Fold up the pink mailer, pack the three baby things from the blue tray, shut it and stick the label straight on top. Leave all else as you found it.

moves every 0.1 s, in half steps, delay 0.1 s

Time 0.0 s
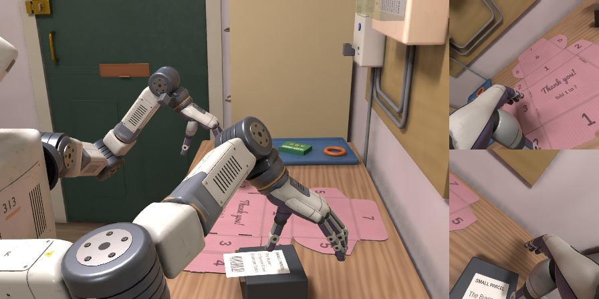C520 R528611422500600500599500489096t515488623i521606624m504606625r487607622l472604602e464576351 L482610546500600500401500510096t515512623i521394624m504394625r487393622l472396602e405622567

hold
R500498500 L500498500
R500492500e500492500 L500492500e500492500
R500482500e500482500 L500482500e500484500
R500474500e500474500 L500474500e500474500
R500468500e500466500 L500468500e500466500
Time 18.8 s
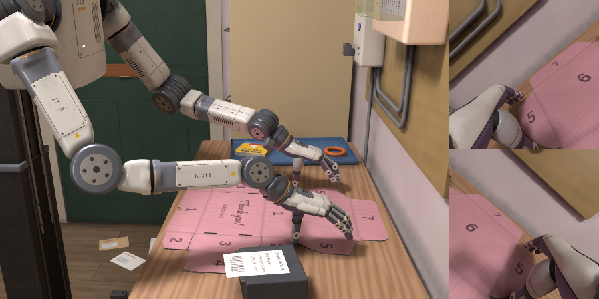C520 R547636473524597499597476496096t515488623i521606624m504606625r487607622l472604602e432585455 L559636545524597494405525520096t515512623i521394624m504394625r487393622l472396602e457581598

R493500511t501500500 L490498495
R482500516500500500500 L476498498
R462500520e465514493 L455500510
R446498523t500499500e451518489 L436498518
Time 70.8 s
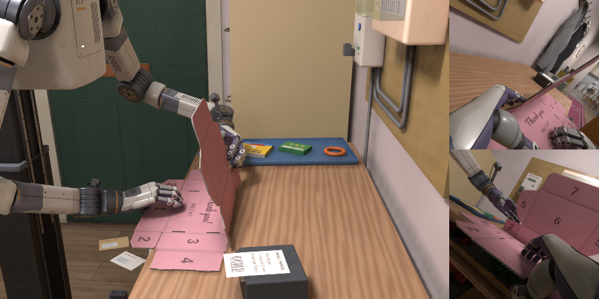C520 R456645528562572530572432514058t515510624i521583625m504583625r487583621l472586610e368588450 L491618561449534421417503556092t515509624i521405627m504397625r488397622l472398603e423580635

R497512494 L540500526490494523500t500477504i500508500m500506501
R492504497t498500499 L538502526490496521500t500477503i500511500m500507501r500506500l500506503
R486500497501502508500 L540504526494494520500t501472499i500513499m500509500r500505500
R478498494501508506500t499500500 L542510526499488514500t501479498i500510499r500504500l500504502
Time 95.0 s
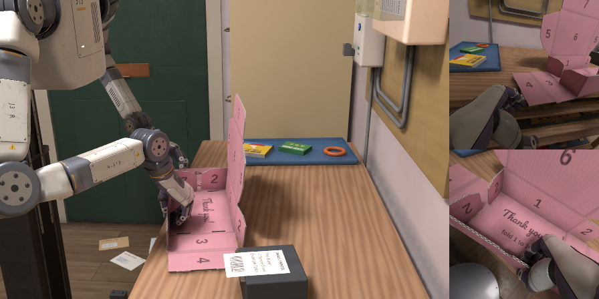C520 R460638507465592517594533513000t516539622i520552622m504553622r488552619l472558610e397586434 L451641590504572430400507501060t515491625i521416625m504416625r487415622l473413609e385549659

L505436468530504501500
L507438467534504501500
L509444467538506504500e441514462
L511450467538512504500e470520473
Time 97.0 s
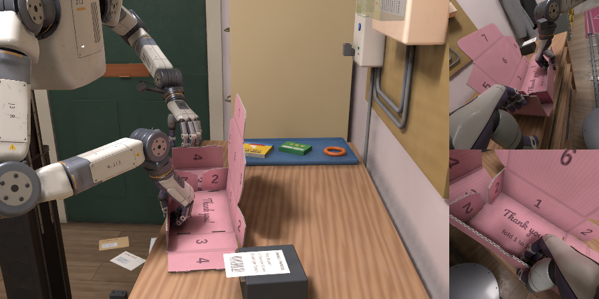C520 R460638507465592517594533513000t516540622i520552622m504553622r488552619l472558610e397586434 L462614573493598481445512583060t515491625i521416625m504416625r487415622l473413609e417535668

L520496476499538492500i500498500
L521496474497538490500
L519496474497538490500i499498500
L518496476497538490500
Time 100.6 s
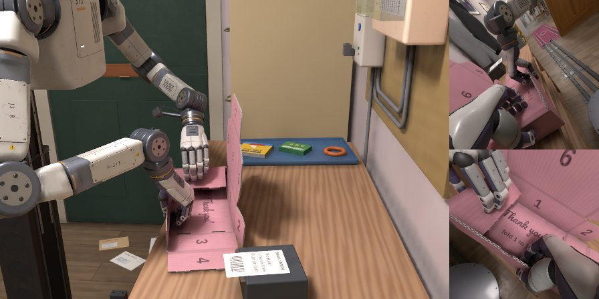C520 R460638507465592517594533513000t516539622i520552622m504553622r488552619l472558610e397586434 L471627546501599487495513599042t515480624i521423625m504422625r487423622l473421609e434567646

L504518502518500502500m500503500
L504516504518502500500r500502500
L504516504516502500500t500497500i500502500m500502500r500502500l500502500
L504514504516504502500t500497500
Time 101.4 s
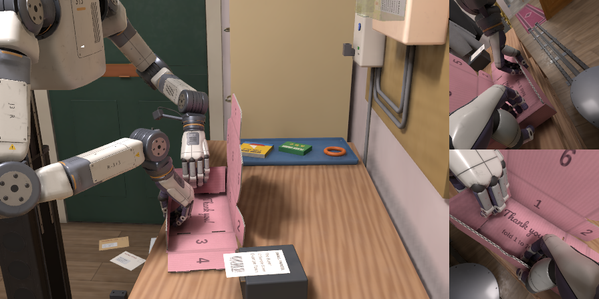C520 R460638507465592517594533513000t516539622i520552622m504553622r488552619l472558610e397586434 L471632548500600509498491600031t516474623i521428624m504426625r487430622l473428609e439570640

L500506516482506500500t500498500i500503500r500502500
L500504516474506502500t500498500i500503500m500502500r500502500l500502500
L500504516474504502500t500498499i500504499m500502500r500502500l500502500
L501504510484500500500t500497499i500505499m500502500r500502500l500502500
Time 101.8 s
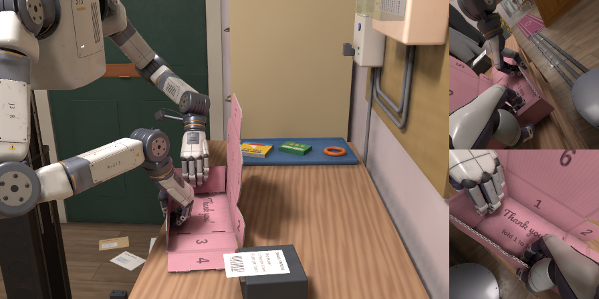C520 R460638507465592517594533513000t516539622i520552622m504553622r488552619l472558610e397586434 L470632550500600499503501600027t516471623i521429625m504429625r487432622l473430609e437567644

Lt500496499i500506499m500503500
L502500500498500502500t500496500r500502499
Lt500495499i500506499m500502500r500502499l500501500
Lt500495499i500507499m500503500l500502500
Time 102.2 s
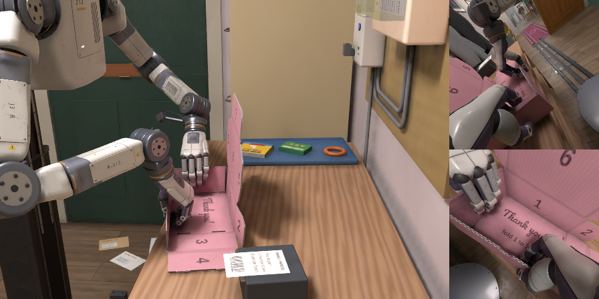C520 R460638507465592517594533513000t516539622i520552622m504553622r488552619l472558610e397586434 L470633550500600492503508600020t516467622i521431625m504431625r487433622l473432609e435566646

R502500500500500500500 L502500500t500494499i500508499m500503500l500503500
Lt500494498i500508498m500504499
Rr500498500 L502500500t500493498i500508498m500504499l500502500
Lt501491497i500508498m500504499r500501500l500502500
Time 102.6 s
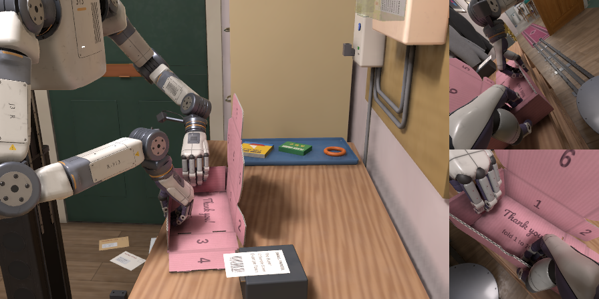C520 R460638508466593517594532513000t516541622i520553622m504554623r488553620l472558610e397586434 L471633550499600492503508600013t516463622i521434625m504434625r487435621l473435609e435566646

Lt501491497i500508498
Rt504529485i500489495m500495498r500499500 Lt501489496i500507498m500503499l499502500
R500504500 Lt501488496i500507498r500501500
Lt502488496m500502500
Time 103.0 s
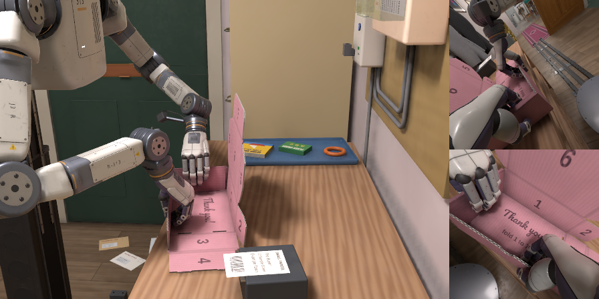C520 R460638507466592517594532514000t516541622i521553622m504554623r488553620l472558610e397586434 L471633551499600492503508600007t516460621i521439624m504438624r487436621l473437609e435566646

L498498498496500500500t502487495i499508498m500502500r500502500l500501500
L496496500492500499500t502486495m500503500l500502500
L496496500488500499500t502484494i499510497m500504499
L498498500484500500500t503483493i500511496m500505498r500502500l500502500
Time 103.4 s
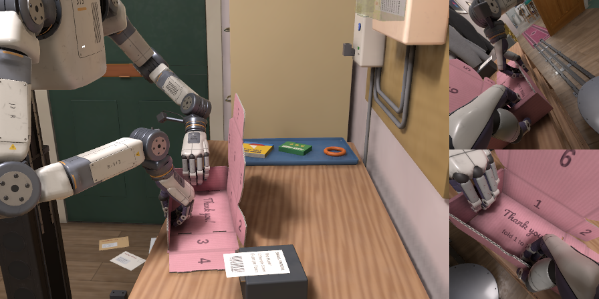C520 R460638507466592517594532513000t516541622i522553622m504554623r488553620l472558610e397586434 L470633551499599490503510599004t516459621i521439625m504439624r487437621l472439609e435565647

L500500500486500501500t503482492i500513496m500506498l500502500
L500500500492500501500t503481491r501502500
L500498498496500500500t503480491i499514496r501502499l501502500
Lt503478490i499515495m501507497r500502499
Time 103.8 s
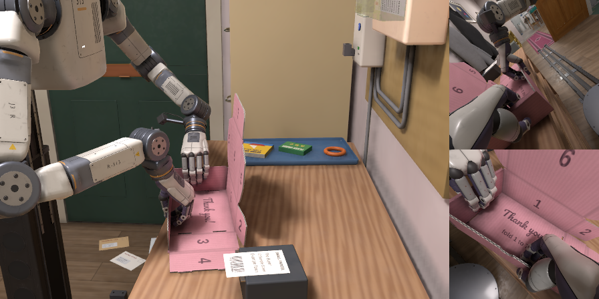C520 R460638507466592517594532513000t516540622i522553622m504554623r488553620l472558610e397586434 L470633551500598482503518598003t516459622i521439625m504440624r487439621l472440609e433565648

Lt504476489l501502499
Lt504475488i499516494m500508497r500501500l500502499
Lt504474487
Lt504473486i500518493m500509496r500502500
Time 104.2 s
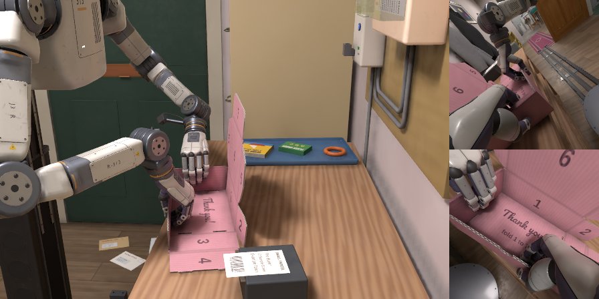C520 R460638507466592517594532513000t516541622i522553622m504554623r488553620l472558610e397586434 L470633551500598481503519598003t516458622i520440625m504441625r488440621l472441609e433565648

Ri498489495m501494497r500498499
L500498498500500500500t505471484i500519492r500502499
L500500496506500501500
L500500496512500499500t504470483m501510495r500502499
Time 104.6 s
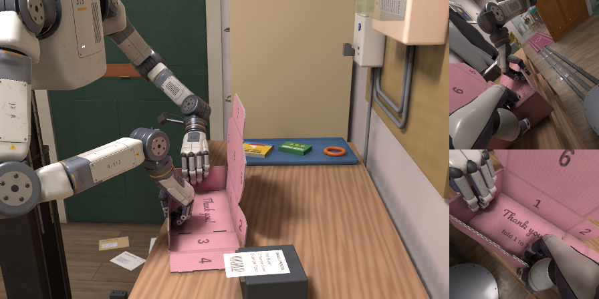C520 R460638507466592517594532513000t516541622i520553622m505554623r488553620l472558610e397586434 L470633551499598482503518598003t516458622i522440625m504441625r488441621l472441609e433565648

Rt504528485r501497499 L499502492522500500500
L499504492528500499500
L499506490532500499500
L499510490534500499500
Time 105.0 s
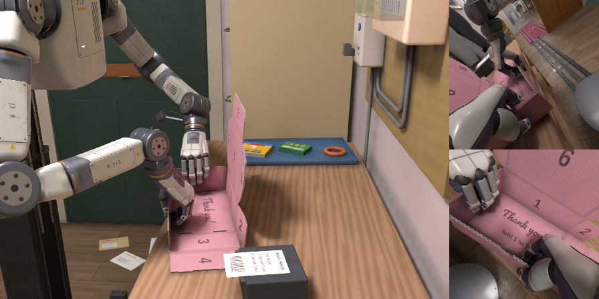C520 R460638507466592517594532513000t516541622i520553622m505554623r488553620l472558610e397586434 L470633551500600497503503600003t517459622i523441625m504442624r488442620l473443609e436566646

L499516490534500499500
L501520492534500497500
L501526494534500499500i497518492m500507497r500501500l500501500
L501530494534500499500
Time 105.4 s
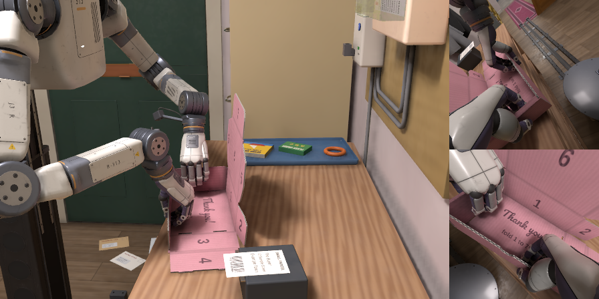C520 R460638507466593517594532513000t516541622i520554622m505555623r488553620l472558610e397586434 L470633550501598520503480598003t517462623i523443624m504444623r488443620l473443609e441570639

Rt504530485i500487495m500491497l500498500 L500532496528500499500
L502534500522500500500
L504532502514500501500
hold
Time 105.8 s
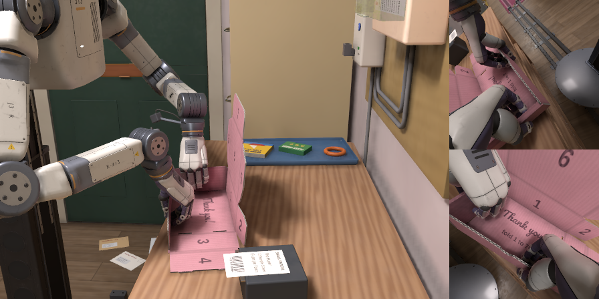C520 R460638507466593517594532513000t516541623i520554623m504554623r488553620l472556610e397586434 L470634549501594535503465594004t516466623i520447622m504446621r488444620l473443609e446574631

L503528506
hold
hold
Rt504528485 L503524506498500500500t504464483i500512496m500502500r500501500
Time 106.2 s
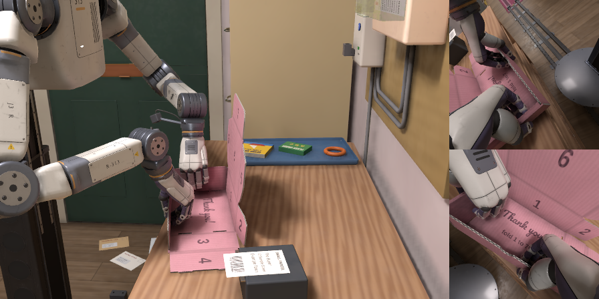C520 R460638507467593517594531513000t516541623i520554623m504554623r488553620l472556610e397586434 L470634549501594535503465594004t516466623i520447622m504446621r488444620l473443609e446574630

R502502500t504527487i500488495m500492496 L503518508490500501500t503465484i500511496
R500500502t504526487 L503510512480500502500t503467485
R500498502t504525488i500489495 L503502512472500503500t503468486i500510497
R500498504500504502500t504524488i499489495 L507496513468504503500i500511496
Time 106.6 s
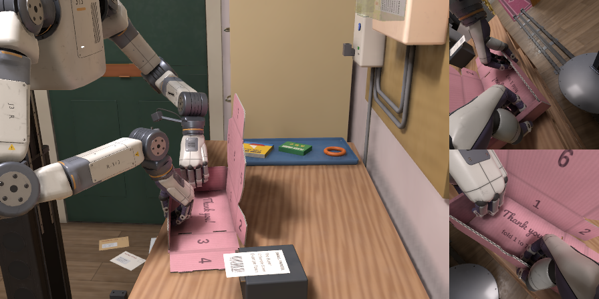C520 R460638507466592517594532513000t516541623i521554623m504554623r488553620l472556610e397586434 L470634549501597524503476597003t516464623i520445623m504445622r488445620l473443609e444572635

R499496506500508502500m501493496 L511492511472508501500t503471487
R497496512500516502500 L519492510482514500500t503473488i499515494m501505498
R493500515500522502500 L526496506492522499500t503474488m501506497
R490502519500526502500t503523489r500497499 L530498505498526500500
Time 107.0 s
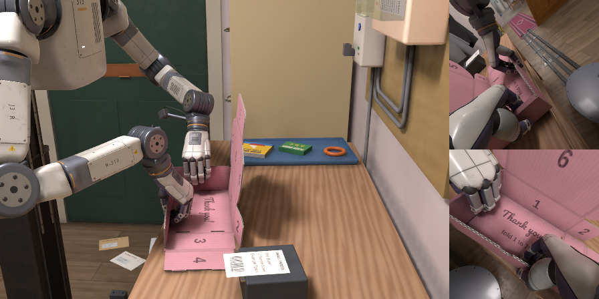C520 R459637509467592520594532506000t516541623i521554623m504554623r488553620l472556610e396587435 L473632551501600507510493599003t516461623i520443624m504443624r488444620l473444609e441568642

R490502519500528502500 L530500503500528500500t503475488
R490502521500528500500 L530500503500528500500
R492502521498528500500t502518493i500492497m500495498r500498499 L528500501500526500500
R494500520498524502500t501506498i500497499m500498499r500499500 L526500500500524500500
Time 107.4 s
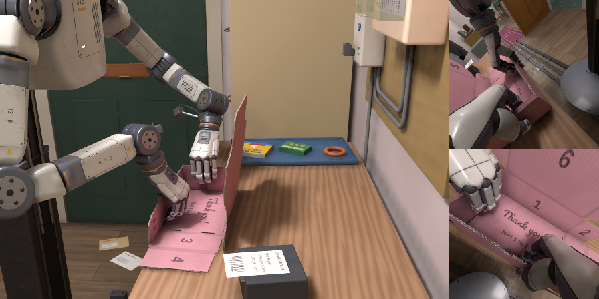C520 R458637513471592526594532490000t516541623i520554623m504554623r488553621l472556610e391589442 L478632552502600506527494596003t516461623i519443624m505443624r488444620l473444609e447566639

R494498516500520502500t500499500i500501500m500501500r500501500l500501500 L522502500500520500500
R497498510500512502500t500497500i500503500m500503500r500503500l500504500 L514504501498512500500
R498496504500506500500t500496500i500505500m500505500r500505500l500506500 L506504501498506500500
R498492502498502498500t500481500i500519501m500514500r500516500l500520500 L502504502498502500500
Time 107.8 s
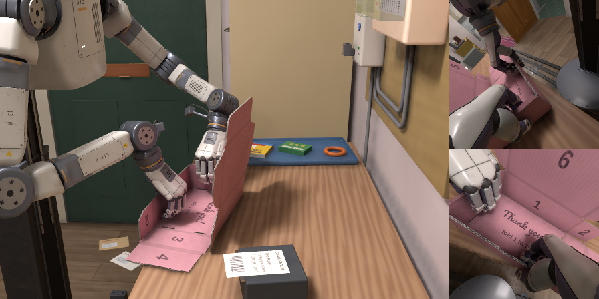C520 R457636516474592529592533477004t516537623i521556623m504557623r488556621l472558610e388592448 L483633552502600505541495591003t516461623i519443624m505443624r487444620l473444609e451566636

R498488500499502494500t499477500i500522501m500516501r500519501 L500504500498500500500
R496484500497504488500t499483501i500513502m500513502 L500504502
R492480499496506484500t499495501i500503501 L500502500498500502500
R492478499494506481500t500501501m500503501r500502500 Lt503476489i501517493m500507496
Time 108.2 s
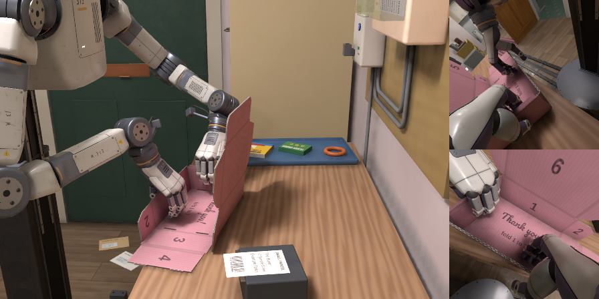C520 R456634516479594528592528475043t515517624i521576625m504572624r488574622l472576610e386591448 L483633552502600504541496591003t516461623i519442625m505443624r488444620l473444609e451567636

R492474499492504481500
R496462500490502477500e486498499
R498448504487500473500t500501500e490498501
R501440512483498470500e495502514
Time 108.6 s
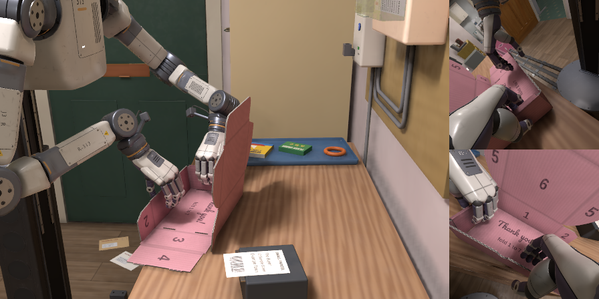C520 R456627516496597522595511470043t515518625i521575625m504575625r488576622l472577610e381591448 L483633552501600503541497591003t517462623i523443625m504444623r488444620l473444609e451567636

R503444526481496470500e501508528
R510462547479492470500
R514480564477488470500
R517490574477486470500
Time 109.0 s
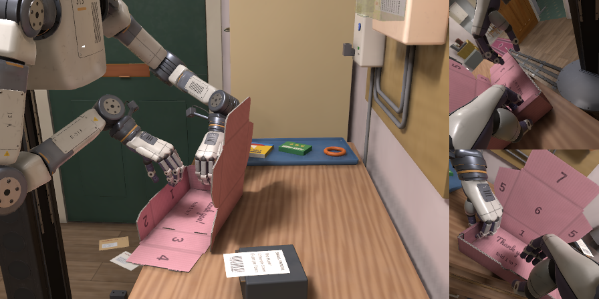C520 R458617522516598509596486475042t515518625i521575625m504575625r488576622l472577610e381592453 L483633552501600503541497591003t517462623i523443625m504444623r488444620l473444609e451567636

R515492576477486472500e529514555
R517498578481486470500e531512549
R517506578485486468500e532508543
R518514582491484467500e531506537
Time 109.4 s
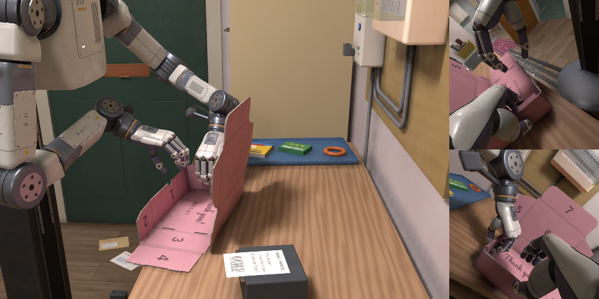C520 R461616535534594498593466486042t515518625i521575625m504575625r488576622l472577610e386595465 L483633552501600503541497591003t517462623i523443625m504444623r488444620l473444609e451567636

R518520580495484465500e533504533
R519528572499484470500 Li497517492
R519532558500486476500
R515536536501492486500 L500502500504500498500
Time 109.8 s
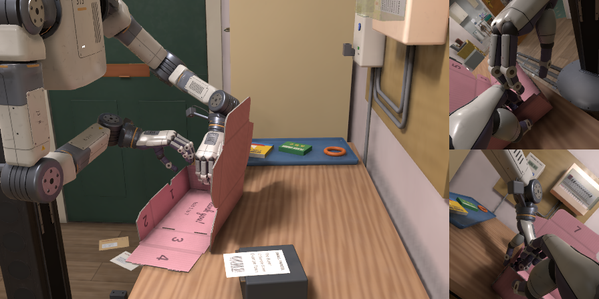C520 R466620553557582499582443499042t515518625i521575625m504575625r488576622l472577610e393596472 L483633552501600503541497591003t517462623i521443624m504444623r488444620l473444609e451567636

R511538513501496492500 L500502498509500495500
R508532501 L498504498513500493500
R506528497 L498506496517500492500
R506530497 L498508496519500492500
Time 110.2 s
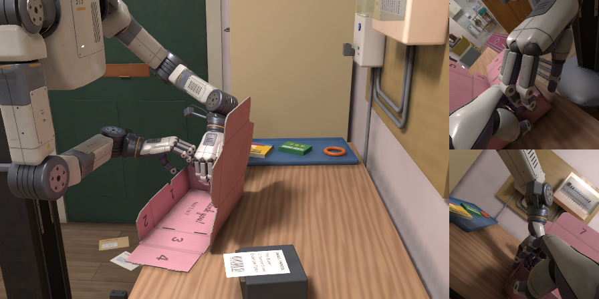C520 R468625556563578501578437500044t515518625i521575625m504578624r488576622l472577610e396596475 L482633552505599509541489591003t516462623i520443624m504444623r488444620l473444609e451567635

R509534495m500496502 L500510496517500494500
R511532495499500508500 L500510498513500495500
R511532495m501493503
R513530495m501492503
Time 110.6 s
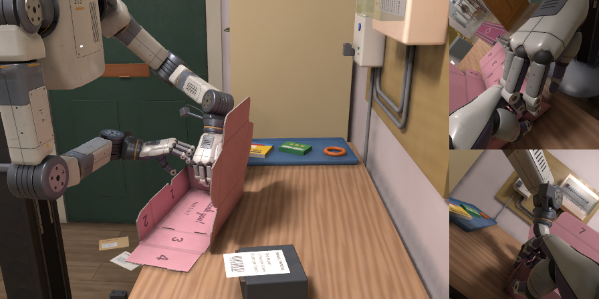C520 R468626556564577501577436500045t515518625i521575625m503580623r488576622l472577610e396596475 L482634551510598520540478589004t516463624i520444624m504444623r488445620l473444609e454567632

Rm501490503
Rm501486501
Rm500483500
Rm500479498
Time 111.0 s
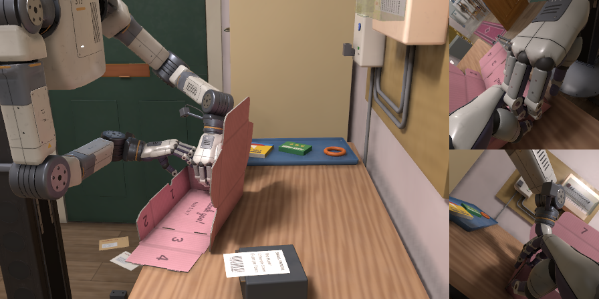C520 R468627557564577501577436501048t515518625i521575625m505586628r488576622l472577610e396596475 L482634551509598520540478589004t516463624i520444624m504444623r488445620l473444609e454567632

Rm499478497 L502508500502500500500
Rm499477496
Rm499476495
R501518490m499474494
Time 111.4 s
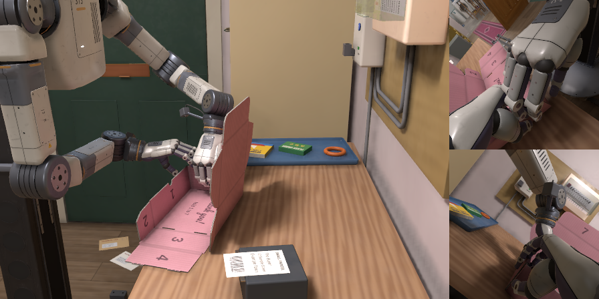C520 R469627557564577501577436501047t515518625i521575625m505584627r488576622l472577610e397596475 L482634551509597520540478589004t516463624i520444624m504444623r488445620l473444609e454567632

R499510492m499473494 L502508500502500498500
R495500491m499472493 L500508500506500497500
R491490493m499472492 L500508500508500497500
R489490491m500474491 L502510500511500495500
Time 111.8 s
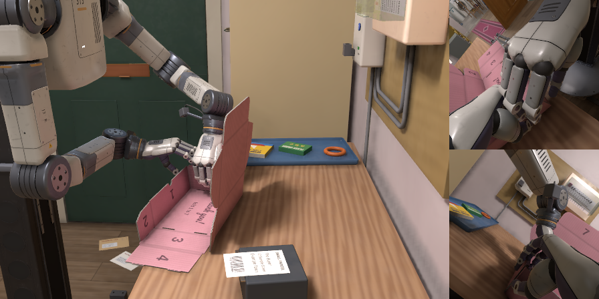C520 R469626557563578501578437501045t515518625i521575625m504580628r488576622l472577610e397596475 L482634551510597522540476589004t516463624i520444624m504444623r488445620l473444609e454567632

Rm500479491 L506510503511500495500
R495508487 L506510505509500495500t503475490
R497516488m499487492 L507510507
R497522488m499488493
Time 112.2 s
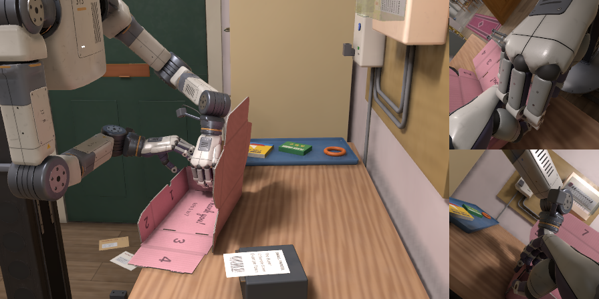C520 R468624557562579502579438502039t515518625i521575625m505569625r488576622l472577610e396596474 L482634550512596526539471587004t517463624i520443624m504444623r488445620l473444609e455568630

R499528488m499489494
R501532486m499489495
R503538486m499488497e506500497
R505540486m499488498
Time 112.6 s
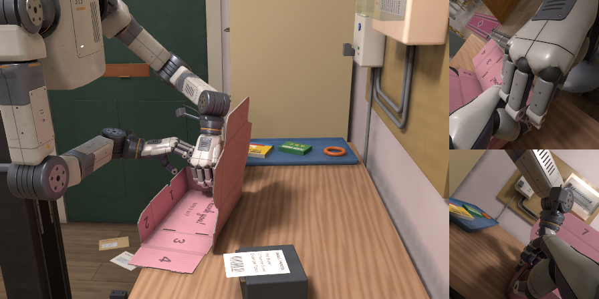C520 R468625557563577502577437501041t515518625i521575625m504573622r488576622l472577610e396596475 L482634550513596527539471587004t517462624i520443624m504444623r488445620l473444609e455568630

R506540484m499486498
hold
R507538485m499485499
Rm499484500
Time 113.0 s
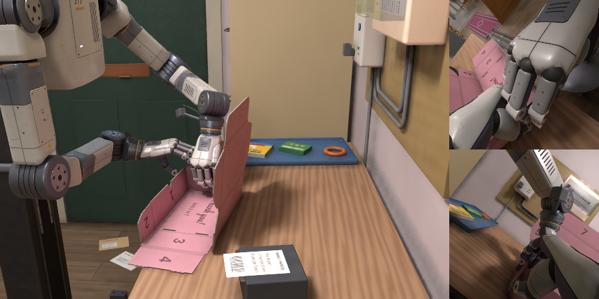C520 R468626557565576502576435502042t515518625i521575625m504575621r488576622l472577610e397596475 L482634550513596527539470587004t517462624i520443624m504444623r488445620l473444609e455568630

Lt502476489
Rm499484501
Rm500484502
Rm500485503
Rm500486503 L507510507504500500500
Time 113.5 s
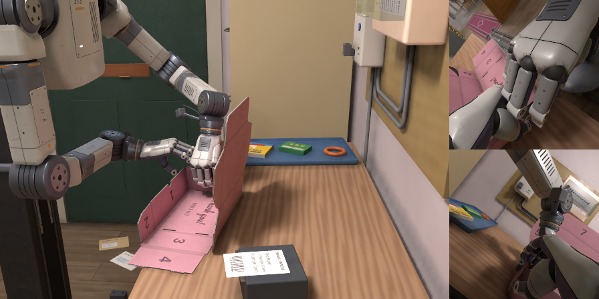C520 R468626557565576502576435501042t515518625i521575625m504575623r488576622l472577610e397596475 L481634550513595527539470587004t517463624i520443624m504444623r488445620l473444609e455568630

R512542483m499487503
R514546483 L507512507506500499500
Rm499487502 L507512507508500497500
L508514505510500497500
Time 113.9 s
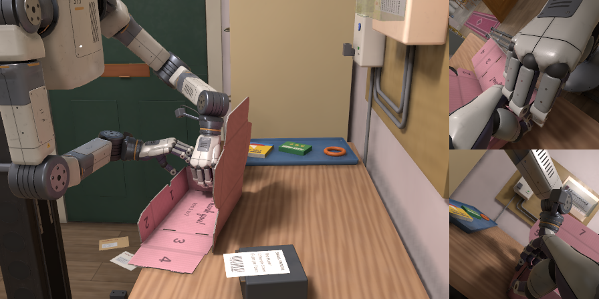C520 R467625557566575502575434501042t515518625i521575625m504575625r488576622l472577610e397596475 L481634550514595528538468587004t516463624i520443624m504444623r488445620l473444609e456568629

L508514505512500497500
L507514507512500497500
Rm500487501
hold
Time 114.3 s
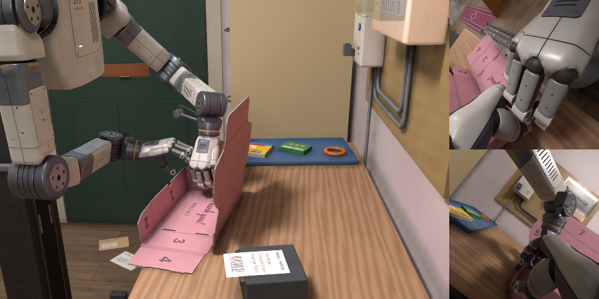C520 R467625557566575502575434501042t515518625i521575625m504575625r488576622l472577610e397596475 L481634550516593533538464585005t517464624i520443624m504444622r488445620l473444609e457568627

L507514507506500499500
hold
hold
R515538485 L507512507500500502500
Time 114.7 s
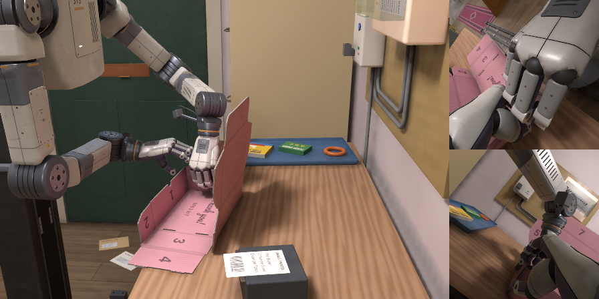C520 R467625557566575501575434501042t515518625i521575625m504575625r488576622l472577610e397596475 L481634550516593533538463585005t516464624i520444623m504444622r488445620l473444609e457568627

R513530487501500514500m499488501 L507510509493498505500t501474489m500505498
R509514491501498514500 L507508509485496509500
R505502494501496514500 L505506509479496512500
R501494494 L505504509479496512500
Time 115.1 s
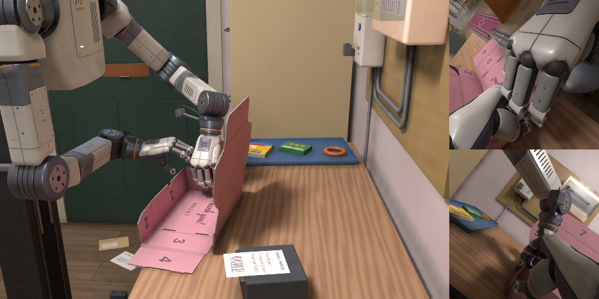C520 R467625557564577502577436502041t515518625i521575625m504573627r488576622l472577610e396596474 L481634550511596524538473589004t516463624i520444623m504444622r488445620l473444609e455568630

R497492492501498508500m499493499 L503502506481496508500
R493492489m499496499 L502504504487498505500
R493494487m500498498 L502504504494500501500t502477490i500518492m501506498
Rm500500498
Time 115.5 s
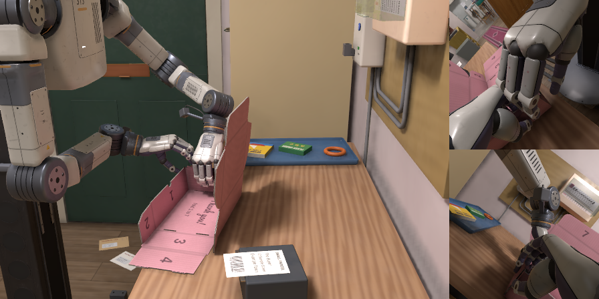C520 R467623556561579504579439504039t515518625i521575625m503568627r488576622l472577610e396596472 L481633550506599513537486592003t516462623i521443624m504444623r488444620l473444609e452567634

Rm500502498
Rm501506499
R500500502m501506500
hold
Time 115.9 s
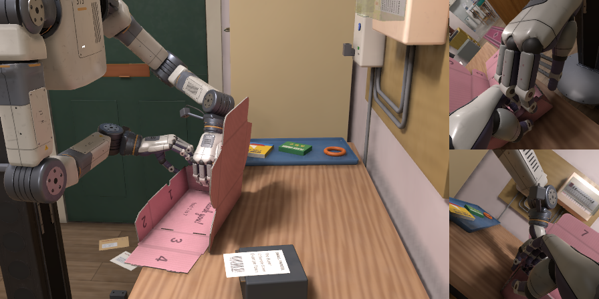C520 R466623555561579503579439503041t515518625i521575625m504572625r488576622l472577610e395596471 L482633551506599513537486592003t518463624i525444624m505444623r488444620l473444609e452567634

Rm500502500 Li495518491
R500504500
R502506502500502500500
R502510502500504500500
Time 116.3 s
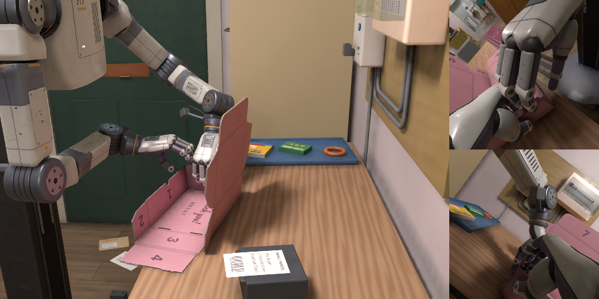C520 R466623555561580503579439503042t515518625i521575625m504575625r488576622l472577610e395596472 L482634551506599513537486592003t519464624i528445623m505445623r488444620l473444609e452567634

R502514502 Lt499474489i492517491
R504518500500502500500 L498506500502500500500
R504522498 L498506500506500499500
R506528497 L498508498508502499500i493518491
